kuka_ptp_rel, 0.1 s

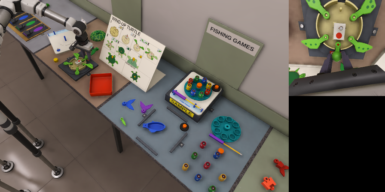R joints -48 97 109 109 90 70 99, 708 -22 33, 0 1 -100, -38 93 0, 29. Torso joints 672. Base. Camera 263 -1035 1036, 41 42 -81, 73 -68 1

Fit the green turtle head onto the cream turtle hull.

GRIP(44.2)
